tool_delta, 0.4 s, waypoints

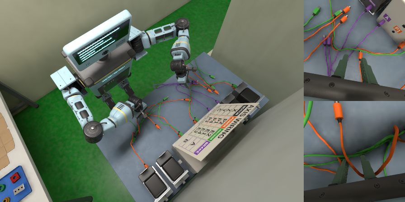R -142 1147 430, 13 99 -11, -64 0 -77, 31. L 186 1026 618, 41 91 -10, -25 0 -97, 31. Base. Camera 1198, -6 90 43, 100 7 0

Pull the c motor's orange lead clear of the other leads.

R511500463500502500500 L500500500 B500500500
